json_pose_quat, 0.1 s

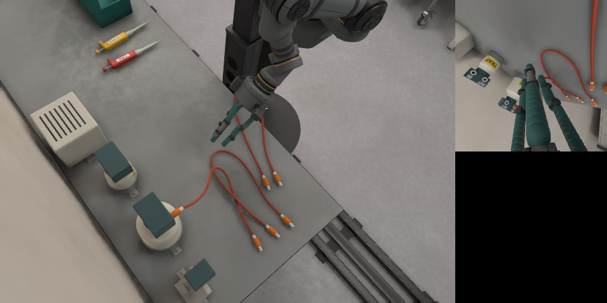R 173 -421 101, -3 -69 -72, 3 72 -69, 32. Base. Camera 533 -759 1064, -29 31 -91, 63 77 6
{"arm": {"position": [0.173, -0.421, 0.101], "rotation": [0.005, -0.020, -0.927, 0.374], "gripper": 0.032}, "base": [0.000, 0.000, 0.000]}

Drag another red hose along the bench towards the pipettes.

{"arm": {"position": [0.167, -0.407, 0.079], "rotation": [0.008, -0.023, -0.928, 0.371]}}
